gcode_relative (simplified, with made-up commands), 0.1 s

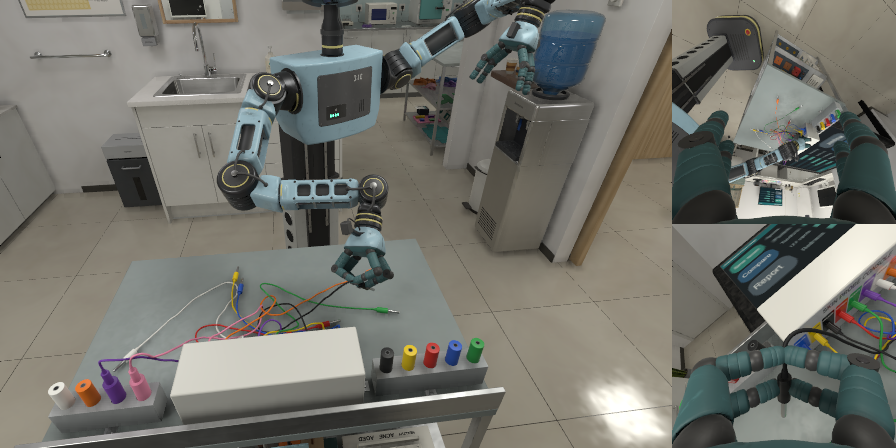R 570 -319 177, 52 -60 -60, -85 -39 -35, 0, tips 19 -4 106, 19 5 107, -19 11 107, -19 -11 106. L 452 227 486, -1 -40 -91, 100 -3 0, 112, tips 19 66 131, 19 -66 131, -19 -66 131, -19 66 131. Base. Camera 991 -684 734, -66 49 -57, 60 80 -1

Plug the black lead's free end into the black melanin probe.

T1 G91 G1 X20.8 Y-2.5 Z13.8 A-7.9 B-0.3 C0.1 S0.0
